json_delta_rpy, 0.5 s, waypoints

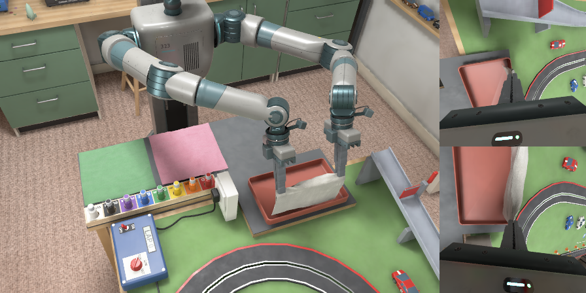R 781 136 145, 38 0 -93, 92 -1 38, 2. L 782 349 143, 37 0 -93, 93 0 37, 2. Camera 1376 -290 1130, -62 23 -75, 33 94 1

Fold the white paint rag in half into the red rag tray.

{"right": {"position": {"x": -28.5, "y": 0.4, "z": -24.2}, "rotation": {"roll": 0.0, "pitch": 0.1, "yaw": 0.0}, "grip": 0.00}, "left": {"position": {"x": -28.6, "y": 0.2, "z": -24.4}, "grip": 0.01}}
